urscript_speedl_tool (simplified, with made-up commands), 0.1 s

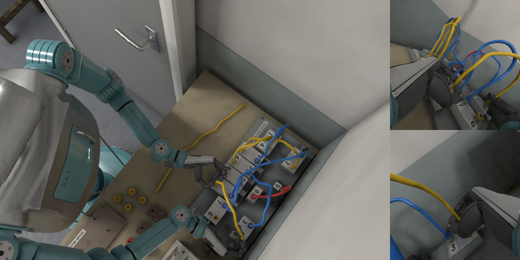R 145 1311 -6, 95 22 20, 21 0 -98, 6, tips 18 32 107, 18 62 108, 7 44 74. L 61 1311 163, 52 22 -82, -84 0 -54, 6, tips 18 -32 106, 18 -62 107, 7 -43 74. Base. Camera 1406, -1 97 26, 100 1 0

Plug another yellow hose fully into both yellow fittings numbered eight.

right: speedl(in_tool([0.006, 0.000, 0.005, 0.00, 0.00, 0.00]), a=5)
right: rq_move(239)
right: set_thumb([0.000, 0.000, 0.000])
right: set_index([0.000, 0.000, 0.000])
right: set_middle([0.000, 0.000, 0.000])
left: speedl(in_tool([0.003, -0.001, 0.009, 0.00, 0.00, 0.00]), a=5)
left: rq_move(242)
left: set_thumb([0.000, 0.000, 0.000])
left: set_index([0.000, 0.000, 0.000])
left: set_middle([0.000, 0.000, 0.000])
set_base([0.000, 0.000, 0.00])
